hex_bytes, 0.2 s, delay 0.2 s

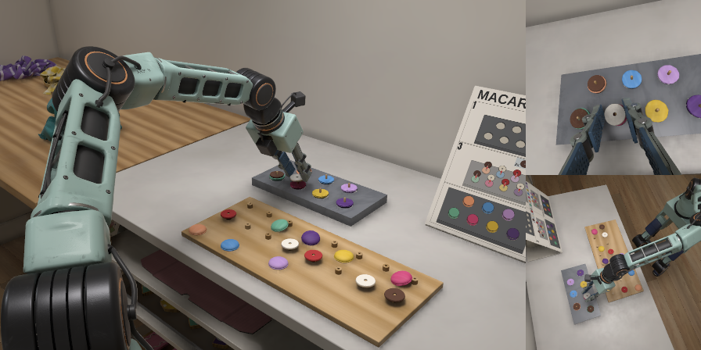R 60 558 1155, 32 84 45, 81 0 -59, 32. Camera 1421, -1 44 90, 100 3 0

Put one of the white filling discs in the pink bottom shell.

7ED80882C800800800D44
